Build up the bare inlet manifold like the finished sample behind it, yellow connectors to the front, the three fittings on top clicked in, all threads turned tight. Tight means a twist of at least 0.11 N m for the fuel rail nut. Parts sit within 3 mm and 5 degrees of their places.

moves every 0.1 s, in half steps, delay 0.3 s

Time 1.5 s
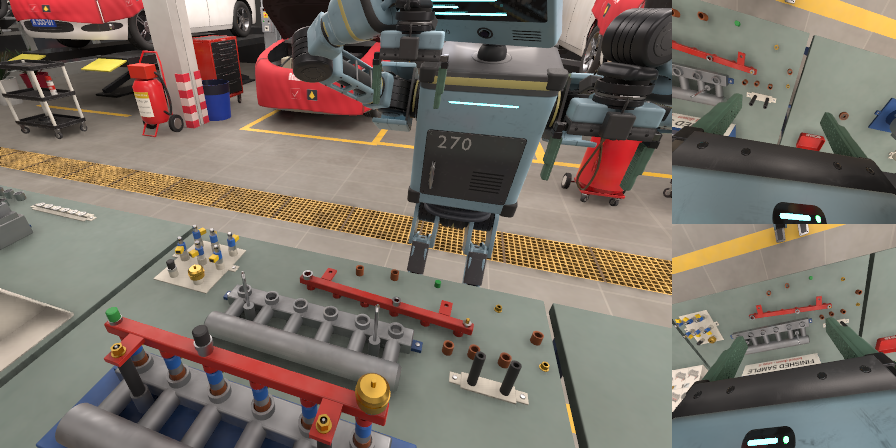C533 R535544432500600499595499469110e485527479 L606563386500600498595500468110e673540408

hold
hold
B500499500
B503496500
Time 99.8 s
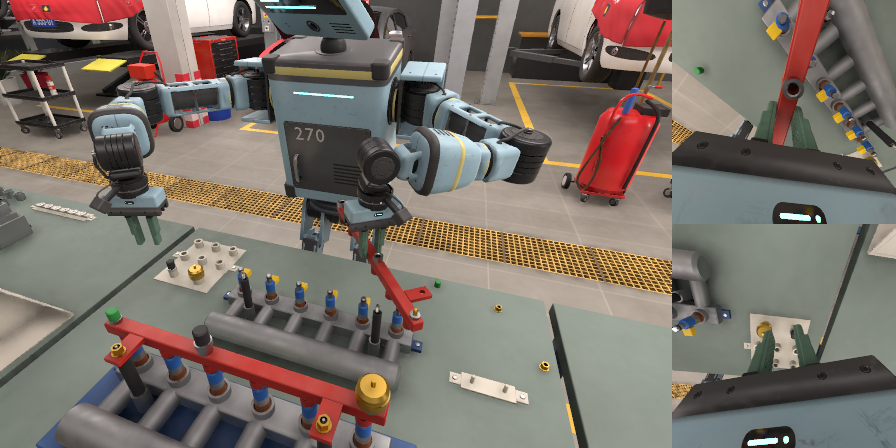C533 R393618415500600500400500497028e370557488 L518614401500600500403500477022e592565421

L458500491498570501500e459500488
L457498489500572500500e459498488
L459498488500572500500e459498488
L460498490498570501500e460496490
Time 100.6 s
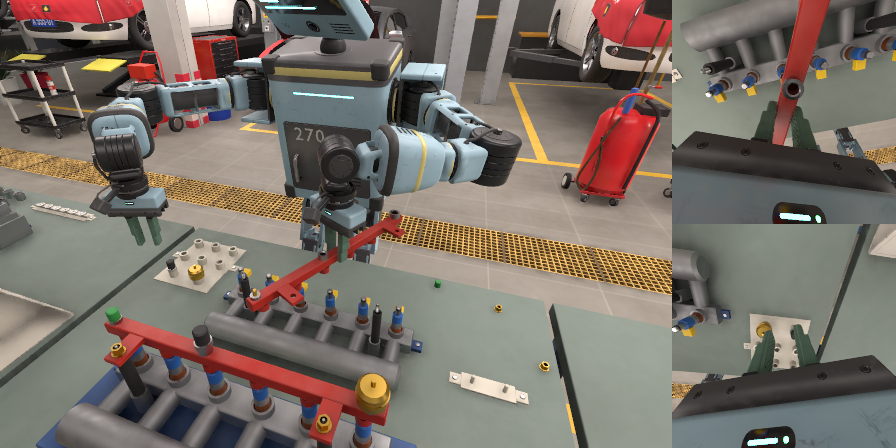C533 R393619415500600500400500497028e370557488 L500612397500600500434500575022e574564415

L474504495500570500500e475500497
L481508495498568501500e480502499
L486522497500560500500e487510501
L492534497500546500500e492516501
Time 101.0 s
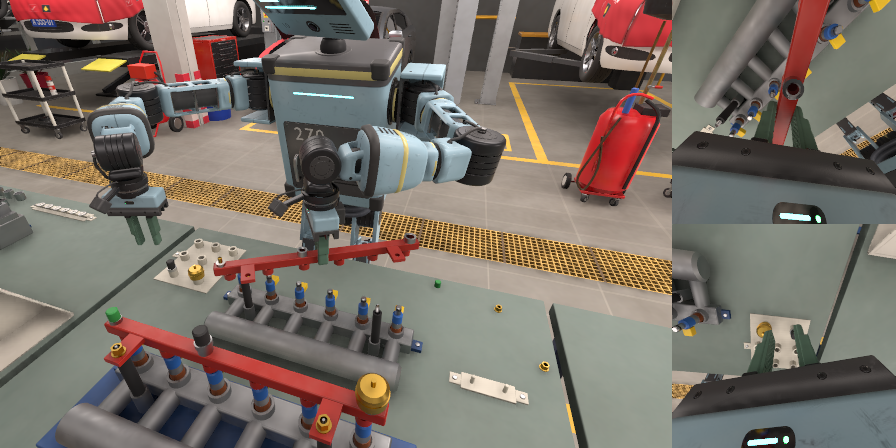C533 R393619415500600500400500497028e370557488 L492613395500600500483500599022e567563413

L496536500500526500500e496516500
L498528501
L500514500
L500502500
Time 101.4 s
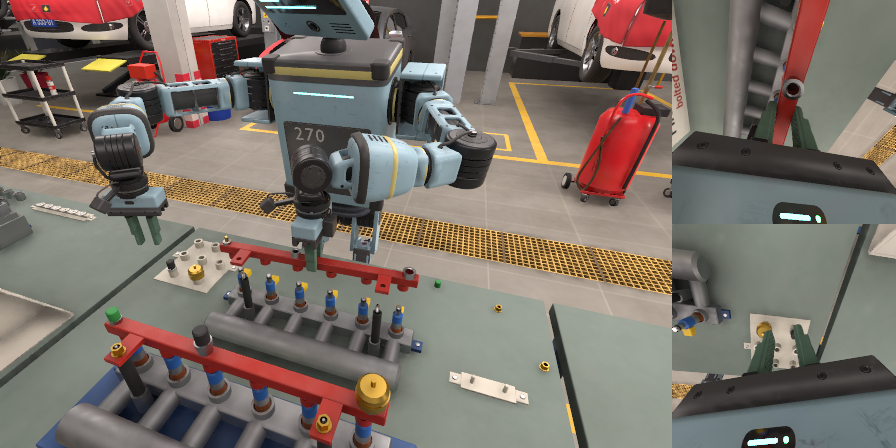C533 R393619415500600500400500497028e370557488 L489617394500600500528500596022e563565413

hold
hold
L500498500500502500500
hold
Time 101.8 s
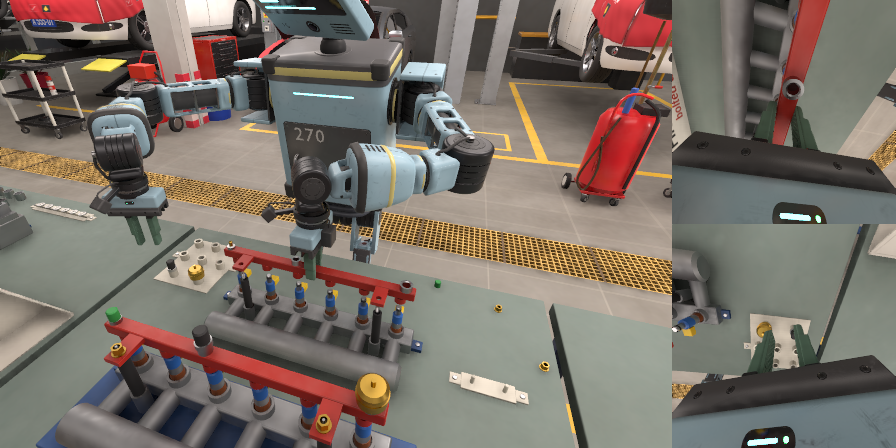C533 R393618415500600500400500497028e370557488 L489622394500600500532500595022e563567413

hold
L501500502499500498500
L501506502
L500514500499500498500
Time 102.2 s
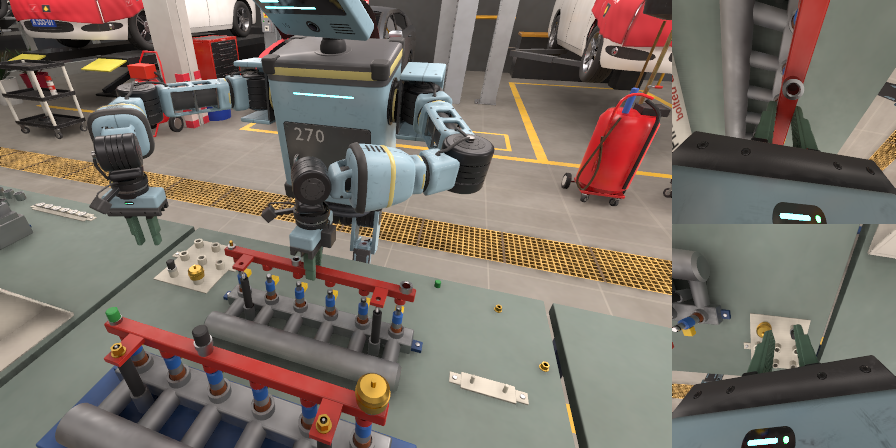C533 R393619415500600500400500497028e370557488 L489622394500600500532500595022e563567413

L500520500
L500522500
L501522502
L500520500
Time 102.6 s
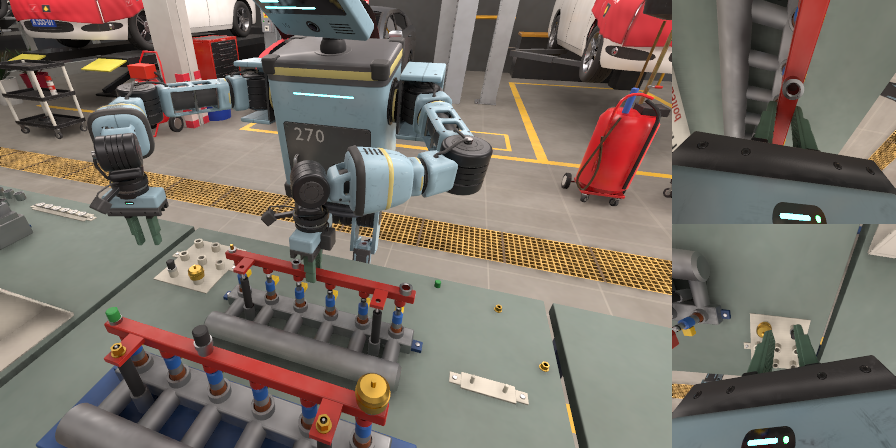C533 R393619415500600500400500497028e370557488 L489624394501600500532500595022e562568413

L500516500
L500508500
hold
L501502502
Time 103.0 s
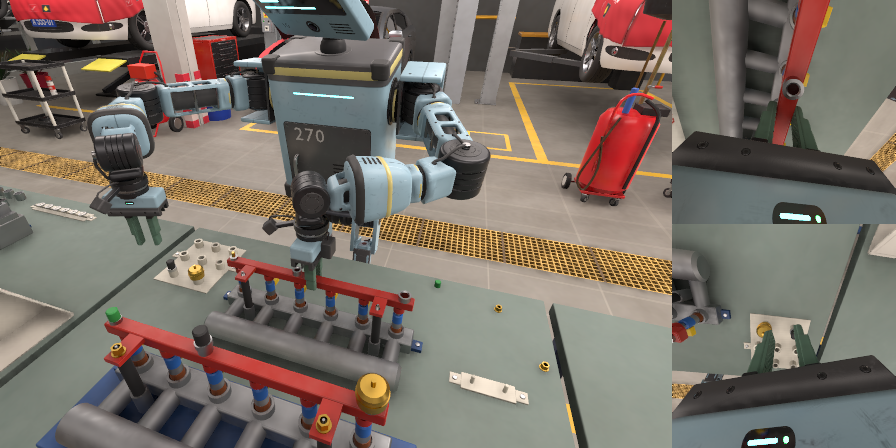C533 R393619415500600500400500497028e370557488 L489629394501600500532500595022e562571414

hold
hold
L501504502500500500512
hold
L500502500
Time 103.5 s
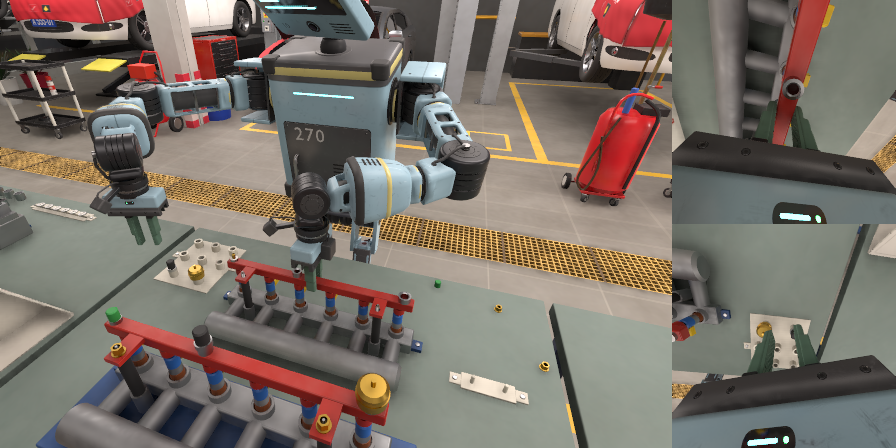C533 R393619415500600500400500497028e370557488 L489630394501600499532500595022e562571414

hold
L500492500
L500480500
L499472498
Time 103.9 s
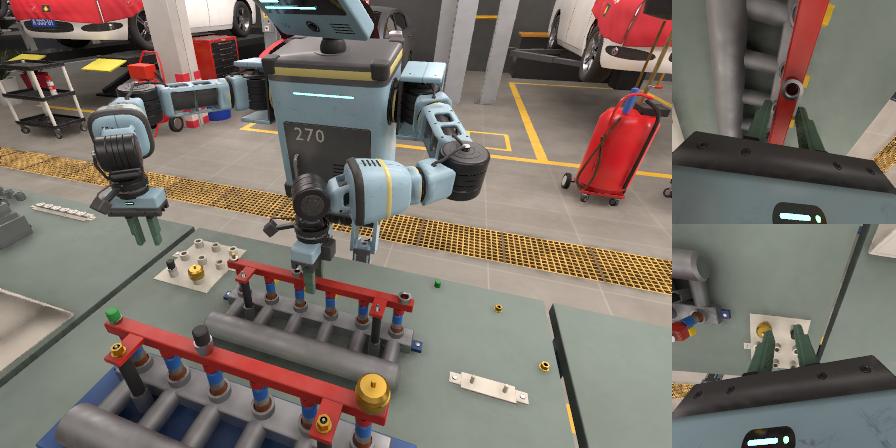C533 R393619415500600500400500497028e370557488 L489630394501600499532501595034e562571414

L500470500
L509472501502498499507
L524476501
L555484504500494500500
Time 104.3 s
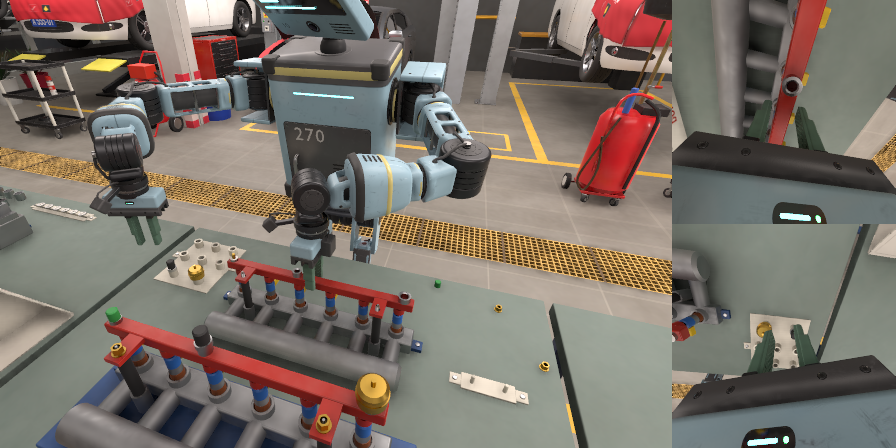C533 R393619415500600500400500497028e370557488 L489627394501600499532500595034e562570414

L591490507500490500500
L620494509500486500500
L634498512500482500500
L636500513501478502500
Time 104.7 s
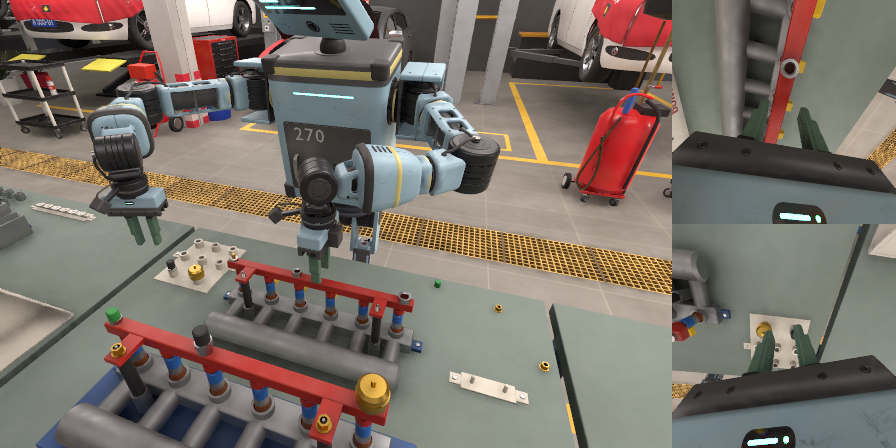C533 R393619415500600500400500497028e370557488 L494622394501600500530500595041e568567414

L638500512503474501500
L638500512502472499500
L638502512502470499500e606482578
L638508512500468500500
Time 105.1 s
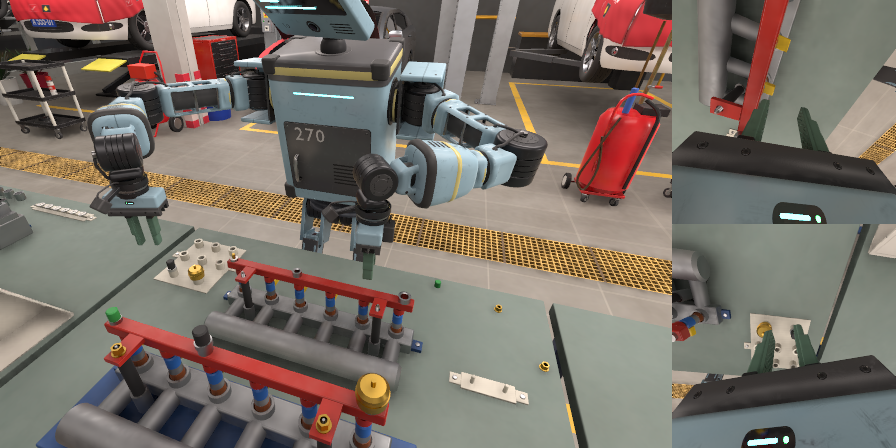C533 R393619415500600500400500497028e370557488 L522621397500600499517501598041e595567422

L640516511500470500500
L640532511500472500500
L638546512500476500500
L636566511500480500500
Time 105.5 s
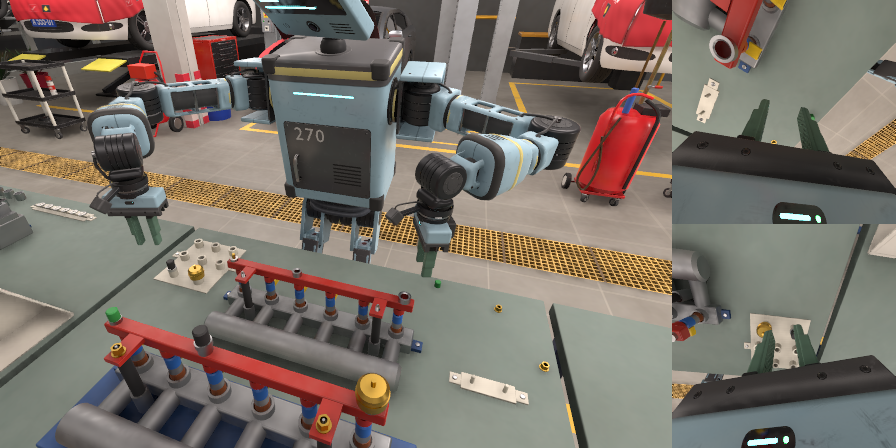C533 R393618415500600500400500497028e370557488 L552622399500600500495500600041e618564438

L629584511500484500500
L609592509499488498500
L576592507499492498500
L542576503
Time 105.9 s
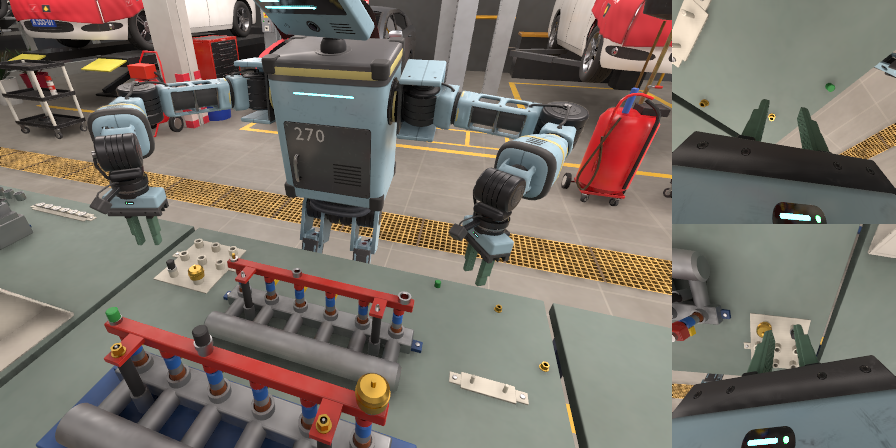C533 R393619415500600500400500497028e370557488 L582632402499600500477500597041e632562458

L515552500
L502528499
hold
hold
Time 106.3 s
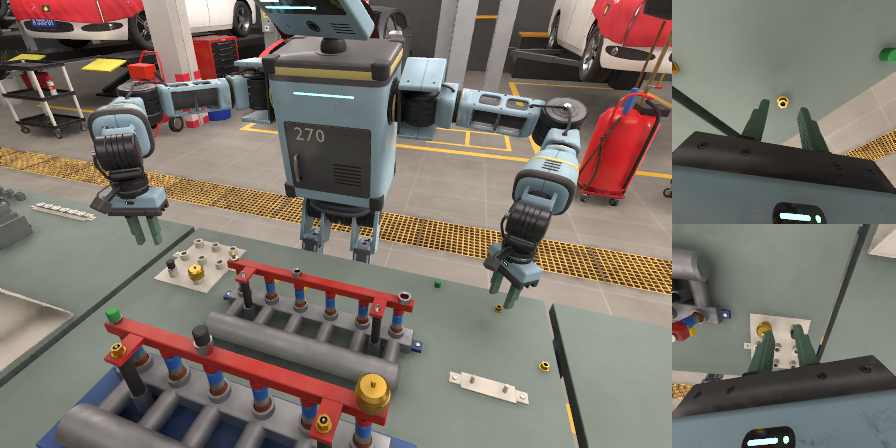C533 R393619415500600500400500497028e370557488 L599651403500600500471500596041e634563463

hold
hold
hold
hold
hold
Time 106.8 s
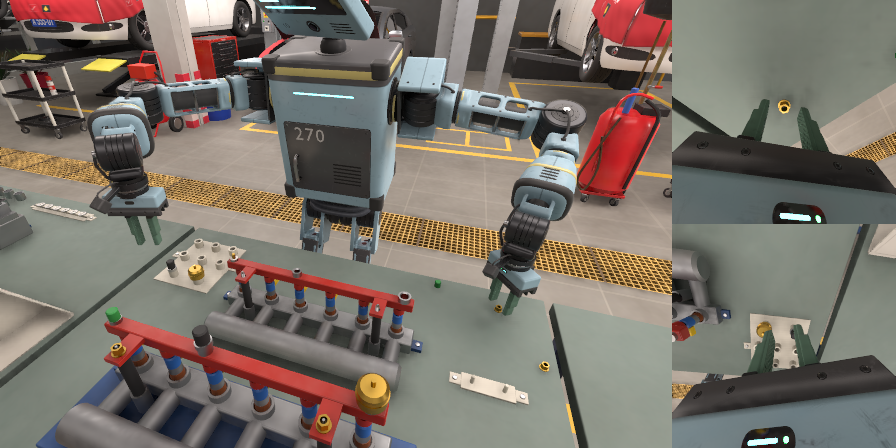C533 R393619415500600500400500497028e370557488 L599654403500600500471500596041e634563461

L500506500
L498512501
L498514501
L500510500500500500460
L500506500
hold
L500500500
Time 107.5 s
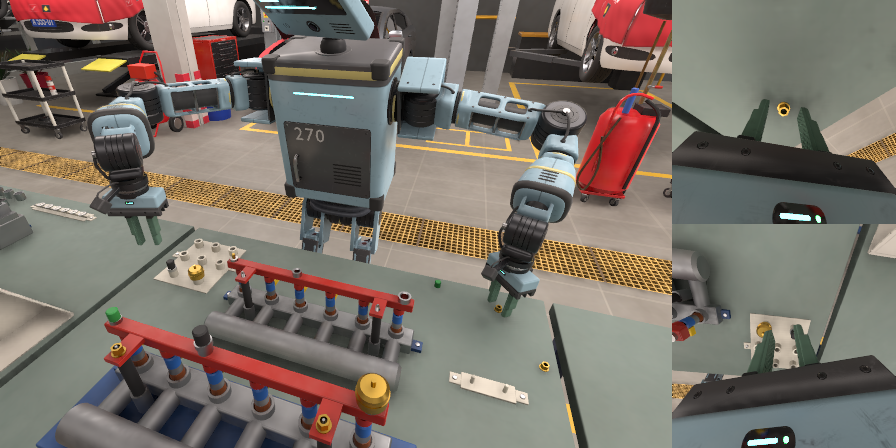C533 R393619415500600500400500497028e370557488 L599656403500600500471500596041e633564461

hold
hold
L500496500
L498482501
L491464499
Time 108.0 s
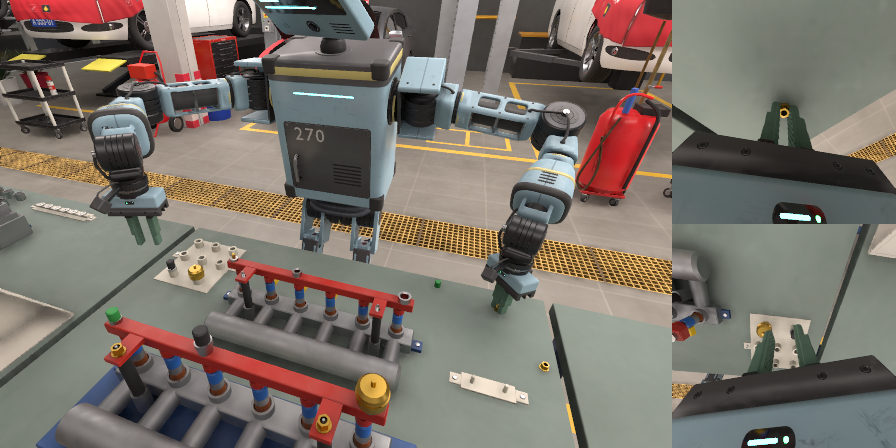C533 R393619415500600500400500497028e370557488 L599657403500600500471500596012e633564461

L467440498500498500500
L438422496
L403418495502498499500
L375424494502496499500
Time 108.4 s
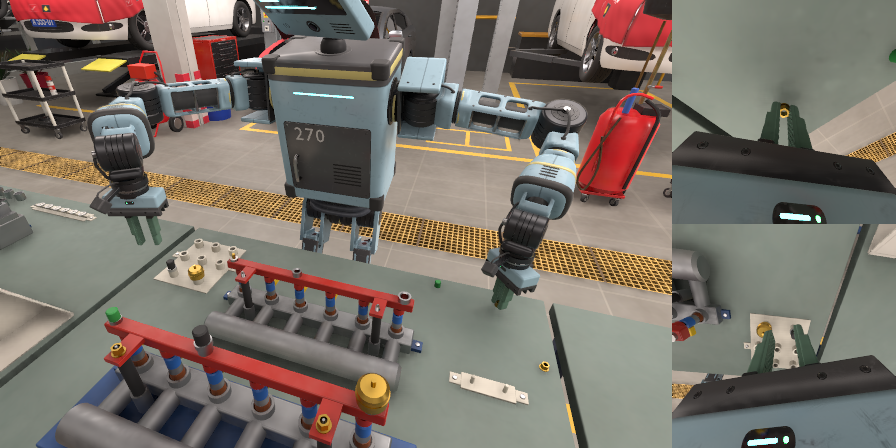C533 R393619415500600500400500497028e370557488 L598652403500600500470500595012e634563462

L363430492502496499500e458506426
L361434492501494502500
L361438492501494502500
L360448495502492499500
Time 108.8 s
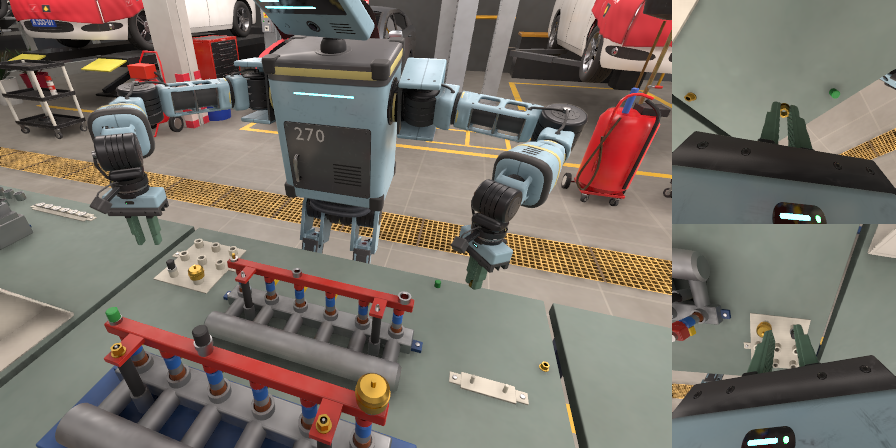C533 R393619415500600500400500497028e370557488 L575635402500600500468500595012e631564456

L360452495500492500500
L360456493500492500500e400494417
L361462492501490502500e390490423
L361466492500488500500e383490432
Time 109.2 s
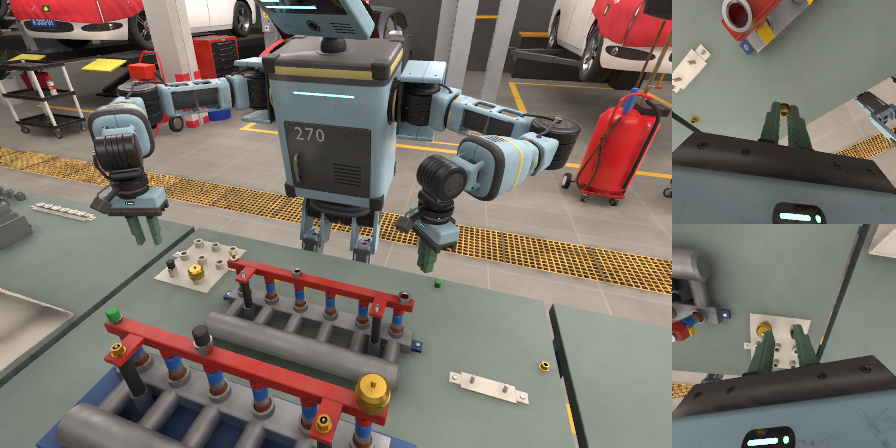C533 R393619415500600500400500497028e370557488 L546622401500600500463500593012e617565437

L362474494500490500500
L360478495498492501500
L362486494499492503500
L361490492499492503500
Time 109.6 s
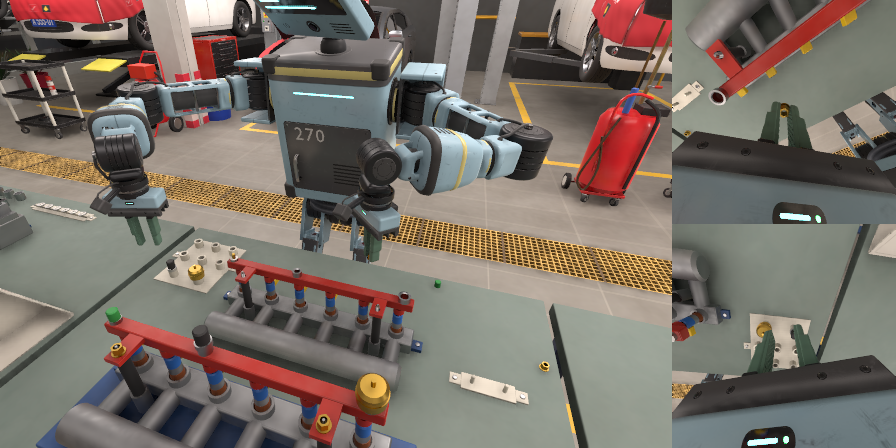C533 R393619415500600500400500497028e370557488 L516614399501600500456500590012e593564421

L361494492500494500500
L361500492500494500500
L364504494498496501500
L372508492
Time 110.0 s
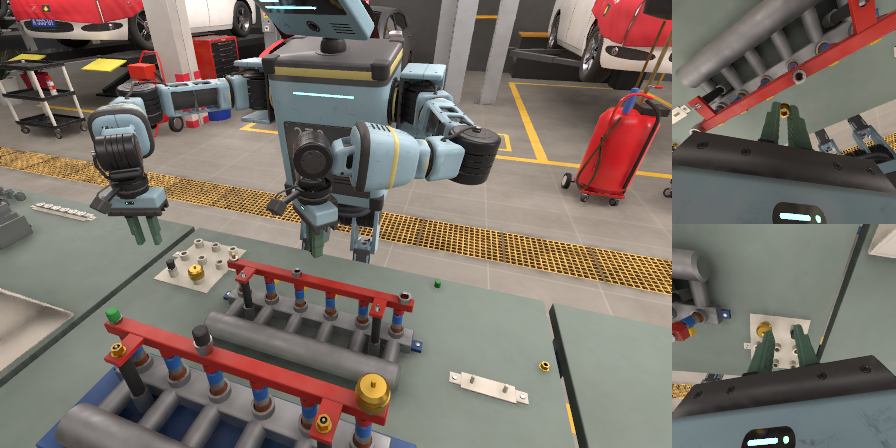C533 R393619415500600500400500497028e370557488 L486611398500600500451500587012e565563413

L401514494498498501500
L431520495
L465522494
L490520496499500503500
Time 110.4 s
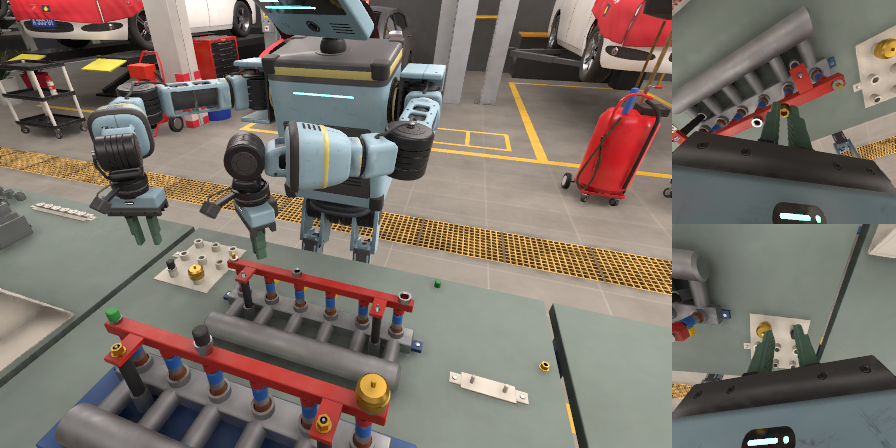C533 R393619415500600500400500497028e370557488 L458612397501600501449500586012e534562416

L501514497
hold
hold
hold
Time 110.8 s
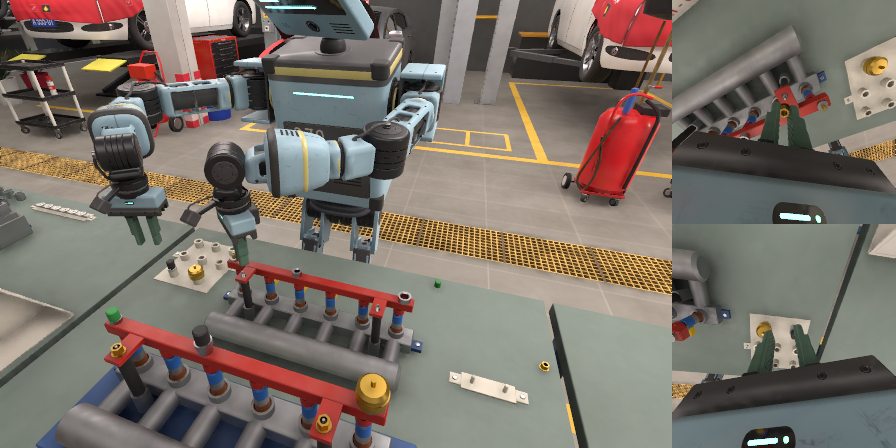C533 R393619415500600500400500497028e370557488 L451616396500600500448500585012e524563420

L500500500
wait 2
L495512498
L490522497
L493528498
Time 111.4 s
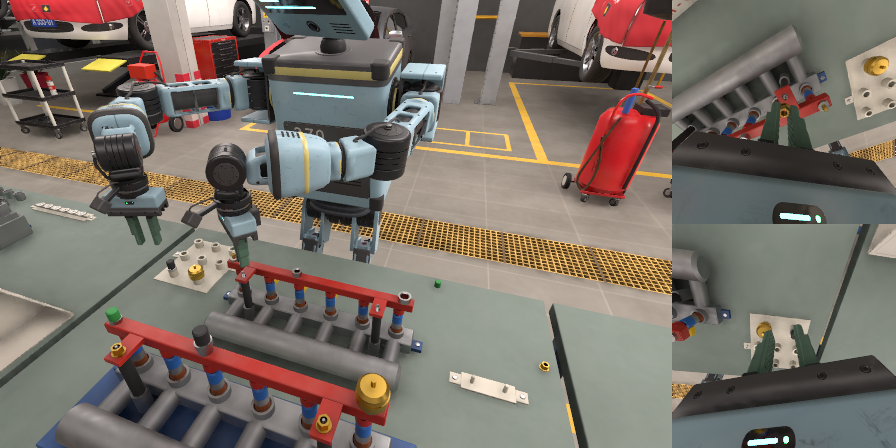C533 R393619415500600500400500497028e370557488 L451616396500600500448500585012e524564420

L497524499
L500520500
L500516500
L500510500
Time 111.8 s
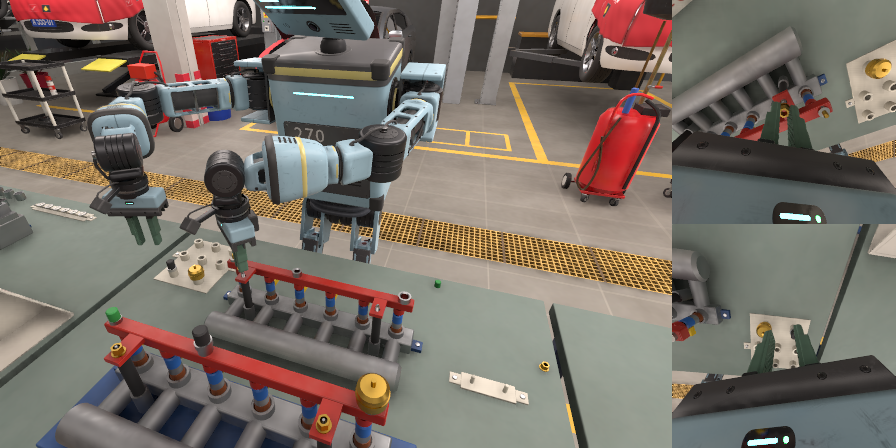C533 R393619415500600500400500497028e370557488 L450620396500600501448499585012e522565421

L500504500
hold
hold
L500502500500500500513
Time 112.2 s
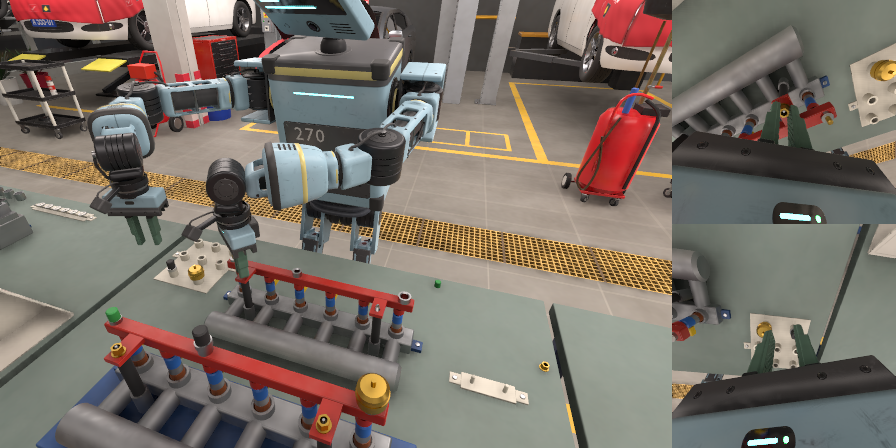C533 R393618415500600500400500497028e370557488 L450623396500600500448500585012e522567421

hold
L500502500
hold
L500492500
L500476500
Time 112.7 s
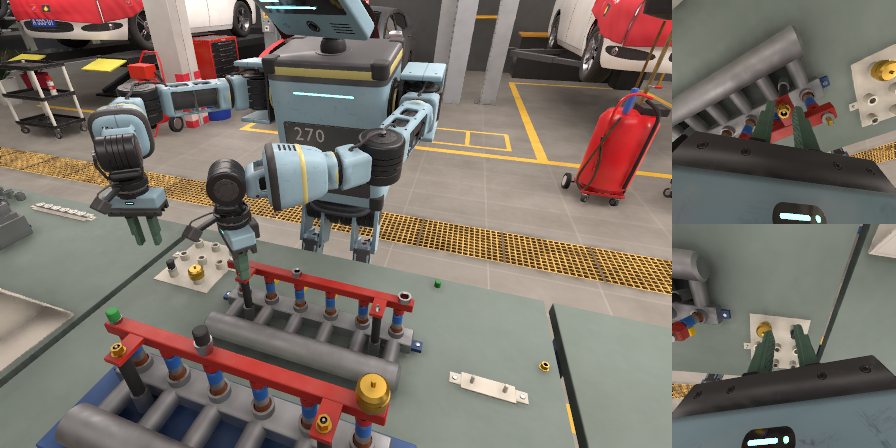C533 R393619415500600500400500497028e370557488 L450624396500600500448500585025e522567421

R507500497 L510468498500498500516
R523500493 L526468496500496500500
R552500484 L556478489500494500500
R584500473 L587488481500490500500
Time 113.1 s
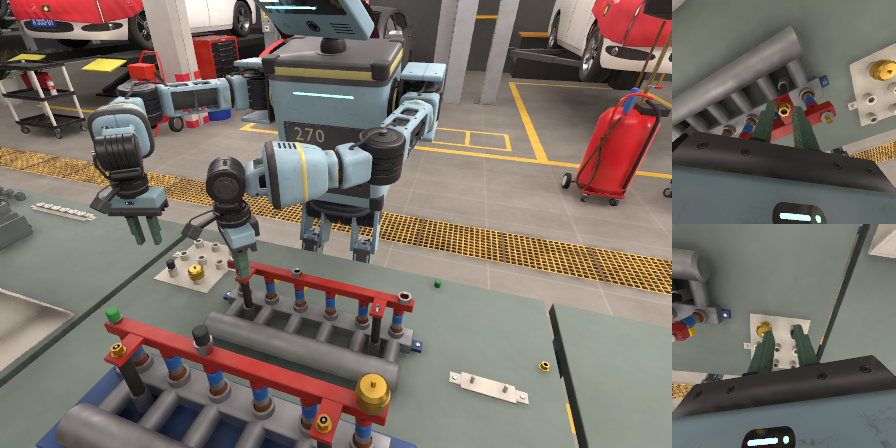C533 R393619415500600500400500497028e370557488 L450622396500600500448500585025e522566421

R609500466e552496441 L611496476502486499500
R625500461e564494434 L623500475502482499500
R628498460e574498432 L627500473500476500500
R628502460e583504433 L630502474500472500500
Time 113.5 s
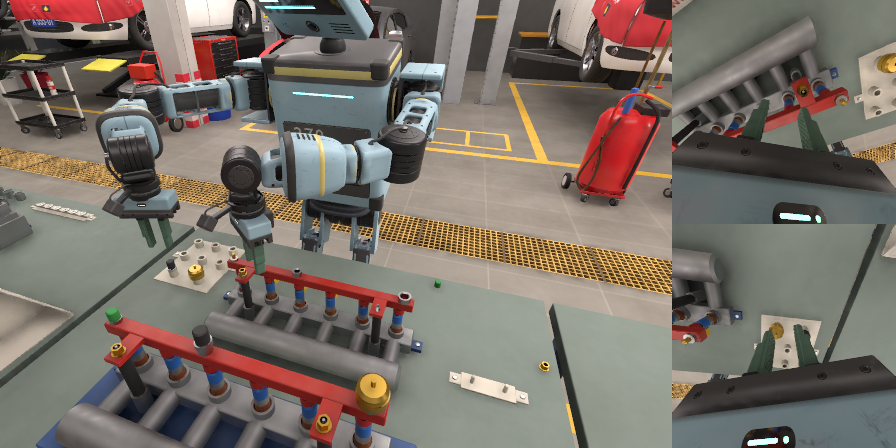C533 R403619411500600500400500497028e374557483 L461617394500600500444500583041e535564416

R621500463500502500500e585502438 L630498474502470499500
R612500467e583502448 L630500474502468499500
R584504473e567504463 L627502473502468499500
R553506481 L627500473500468500500
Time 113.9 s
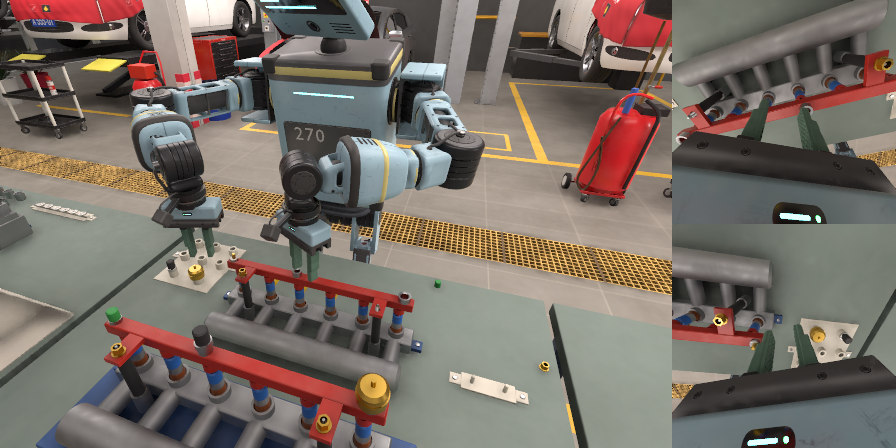C533 R430619403500600500400500497028e390557468 L488616388500600499431500572041e561565413

R525512492 L627500473500468500500
R508520499 L627500473501468497500
R500518500 L627500473501468497500e580488539
L627500473500468500500
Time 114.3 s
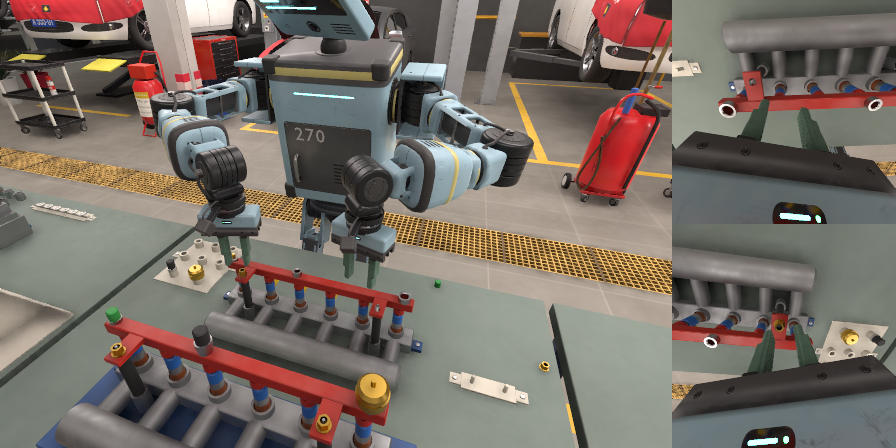C533 R449619397499600500400499498028e404557460 L516616382499600500416500554041e585565417

L629500473500468500500
R500500500 L629502473500468500500
L629508473499468498500
L629522473499468498500
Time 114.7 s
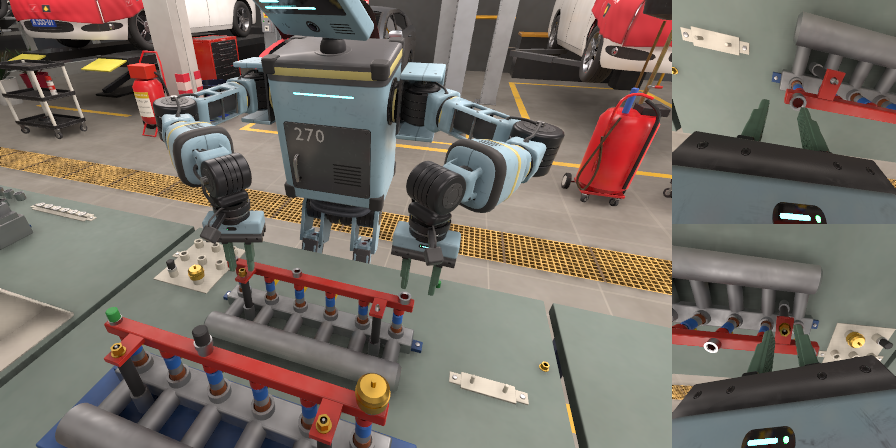C533 R450622397500600500400500498028e405559459 L544616376500600500405500532041e603563426

L630542474500472500500
L630562474500476500500
L623582475499480498500
L616600478499484498500
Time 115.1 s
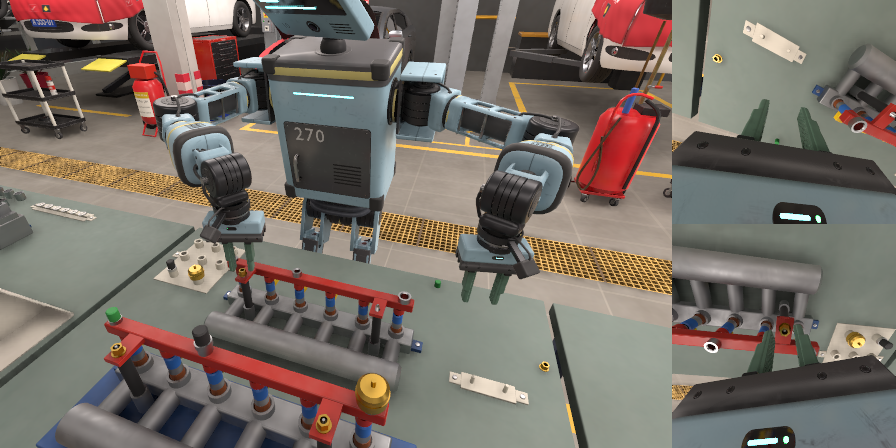C533 R450622397500600500400500498028e405559459 L571619371500600500400500508041e614564435

L596606481499488498500
L566600487499492498500e481530486
L535580490e480524487
L511552496
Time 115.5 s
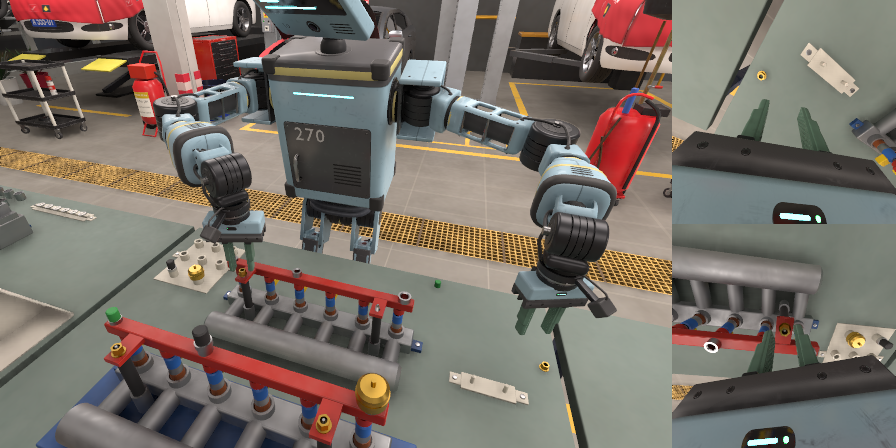C533 R450622397500600500400500498028e405559459 L598635365499600500400499492041e618568438

L500530500
hold
hold
hold
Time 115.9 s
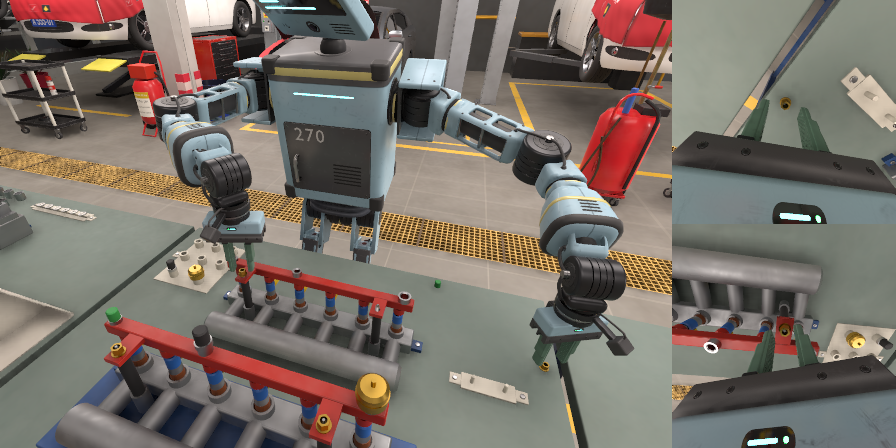C533 R450622396500600500400500498028e405559459 L608653363500600500401500488041e614574436

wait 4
L500508500
L497514499
L497514499
L499510498500500500460
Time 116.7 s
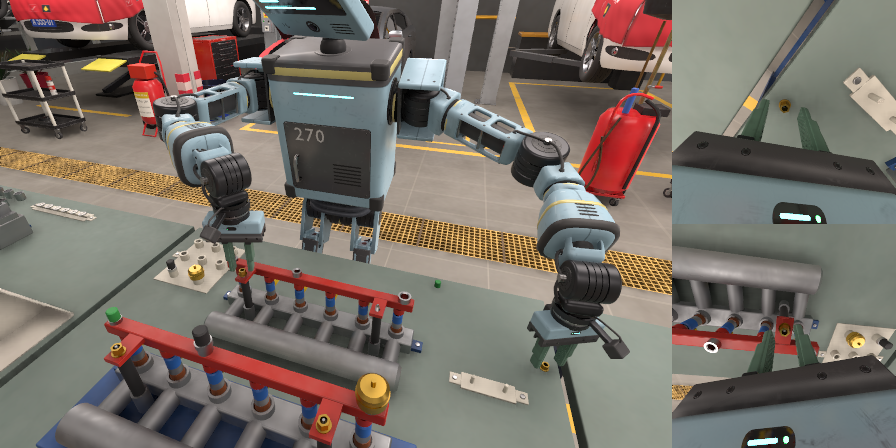C533 R450622397500600500400500498028e405559459 L607654363500600500401500489041e614574436

L500506500
hold
hold
hold
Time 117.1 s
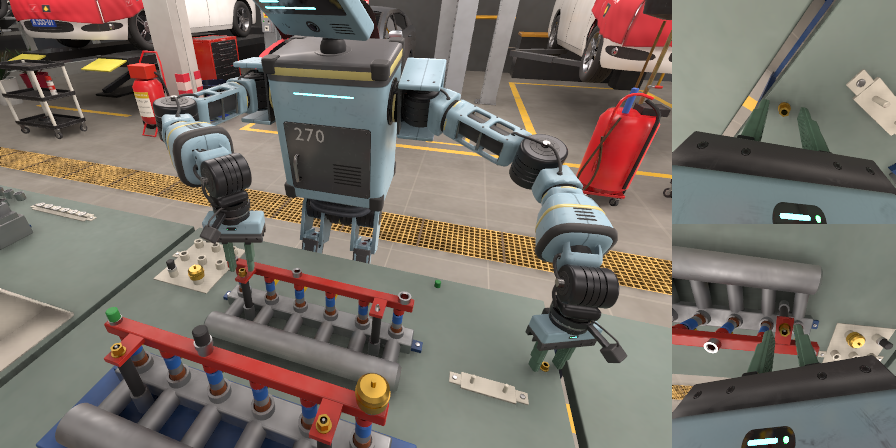C533 R450622397500600500400500498028e405559459 L607657363500600500401500488039e612576435

hold
L500496500
L498482501500498500500
L494462500500496500500
L475430501500488500500
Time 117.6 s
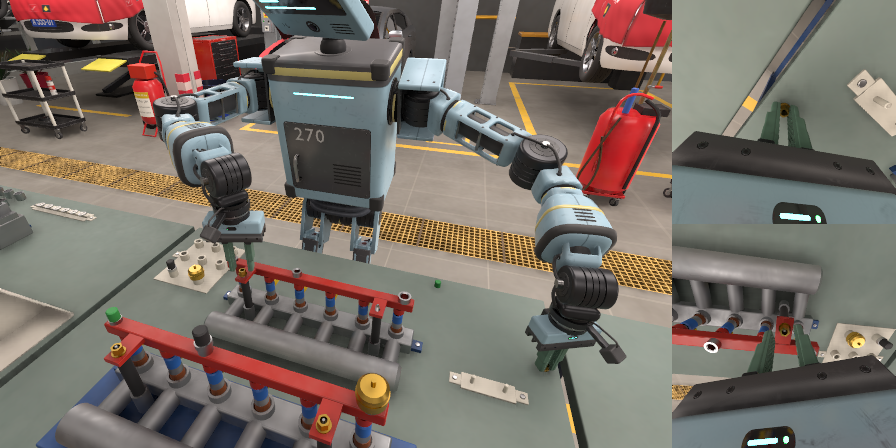C533 R450622397500600500400500498028e405559459 L607657363500600500401500488012e612576435

L450402505500478500500
L421390506501464502500
L397392511501452502500
L384404511501444502500
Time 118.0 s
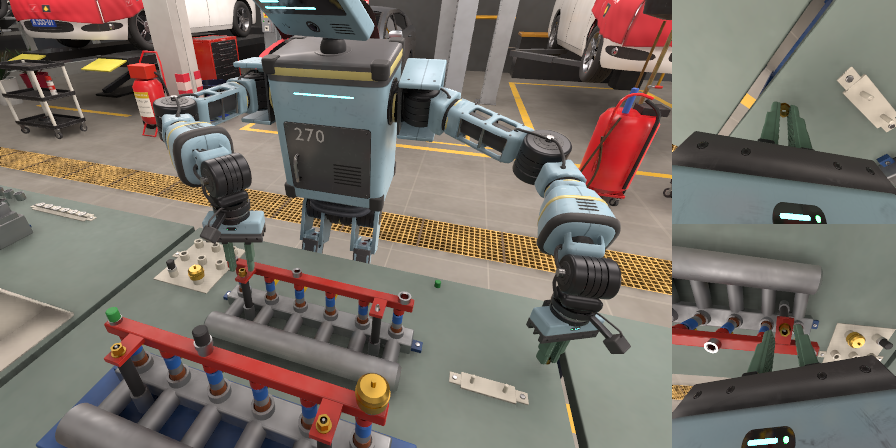C533 R450622397500600500400500498028e405559459 L605649363500600500401500484012e615572437

L378418512503440501500
L375434511503440501500e462480463
L377450510501440502500
L378468512501438502500
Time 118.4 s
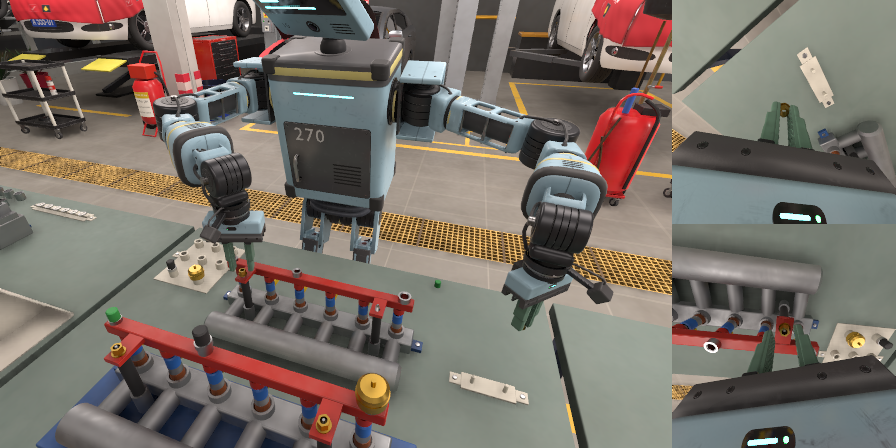C533 R450622397500600500400500498028e405559459 L585626366500600499412500453012e616565436

L378482512503438501500
L378492512502440499500
L378498512500440500500
L381500510501442502500
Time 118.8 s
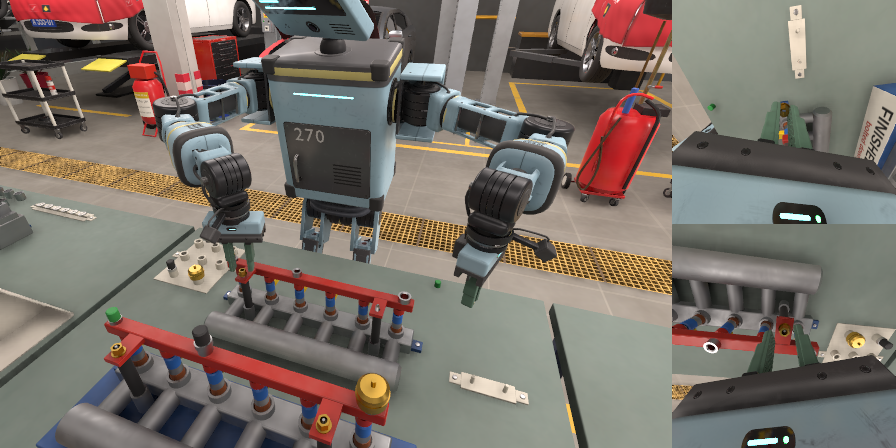C533 R450622397500600500400500498028e405559459 L558614368500600500441500419012e607562428

L394502510501448502500
L419502508500462500500
L446506506500474500500
L473512502500486500500
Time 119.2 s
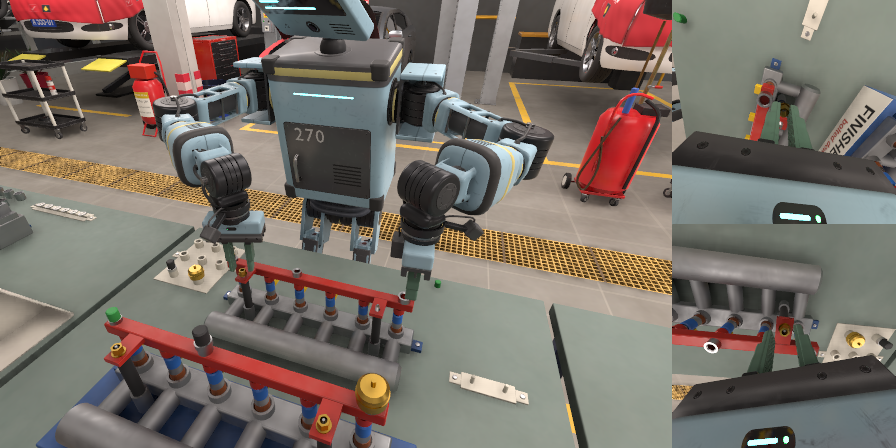C533 R450622397500600500400500498028e405559459 L532613371500600500481500402012e591563420

L492516501e496500500
L500512500
hold
hold
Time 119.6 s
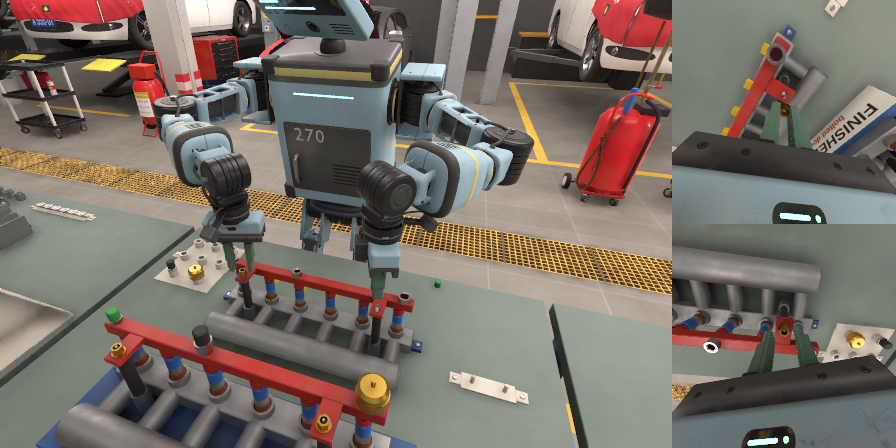C533 R450622397500600500400500498028e405559459 L519615372500600500502500400012e582565416

hold
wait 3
R500508500 L504510500
R497514499 L509520501
R497514499 L509526501
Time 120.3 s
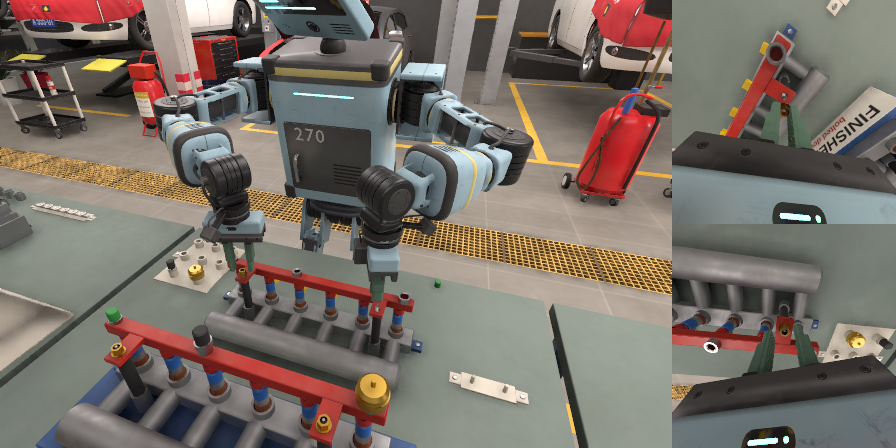C533 R450622397500600500400500498028e405559459 L519616372500600500502500400012e582564416

R499510498 L504524500
R500506500 L500520500
L500518500
hold
